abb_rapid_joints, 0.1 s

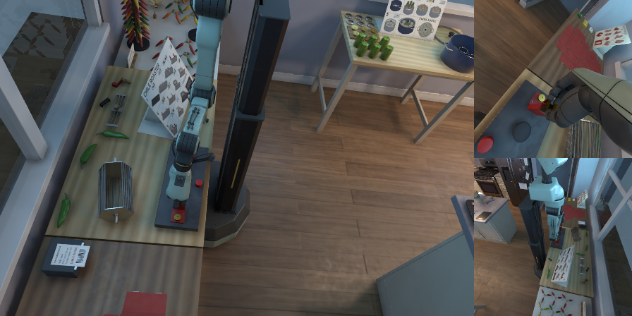R joints -85 -1 113 -5 -89 -5, 125 421 171, 10 -25 -96, 7 97 -24, 16, tips 19 40 148, 31 76 149, 8 76 149, -13 52 68. Torso joints 824. Base. Camera 62 1051 1352, -10 -57 -81, -99 -3 15
MoveAbsJ [-84.8,-1.2,113.4,-5.1,-88.9,-5.0], vmax, fine, tool0;
g_MoveTo 16.4;
Set_thumb [19.0,40.1,147.6];
Set_index [30.7,75.5,149.4];
Set_middle [8.3,75.8,149.0];
Set_ring [-13.4,52.0,67.6];
Set_torso [823.5];
Set_base [0.0,0.0,0.0];

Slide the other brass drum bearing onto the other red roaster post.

MoveAbsJ [-81.4,-0.8,112.9,0.4,-89.3,-6.5], vmax, fine, tool0;
g_MoveTo 1.4;
Set_thumb [20.7,58.2,141.7];
Set_index [29.4,65.8,146.5];
Set_middle [7.8,66.7,145.2];
Set_ring [-13.3,52.1,67.6];
